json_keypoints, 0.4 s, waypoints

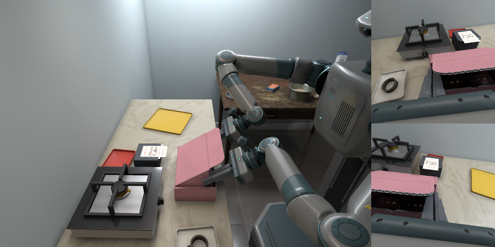R 620 -100 106, 81 -9 -57, -12 -99 -2, 2. L 644 121 109, 82 -8 -57, -9 -100 2, 2. Base. Camera 754 684 740, -5 -83 -55, -100 7 -1
{"right": {"points": [522.7, -90.0, 174.7, 621.8, -89.2, 106.1, 619.1, -111.3, 105.6]}, "left": {"points": [546.0, 131.2, 177.4, 643.3, 109.9, 109.5, 645.3, 132.1, 109.1]}, "base": [0.0, 0.0, 0.000]}

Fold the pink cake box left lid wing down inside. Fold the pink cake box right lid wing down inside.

{"right": {"points": [523.0, -89.7, 174.9, 622.2, -88.7, 106.4, 619.4, -111.6, 105.9]}, "left": {"points": [547.0, 132.7, 175.9, 642.8, 101.1, 107.7, 646.6, 143.1, 106.6]}, "base": [0.0, -0.1, 0.000]}
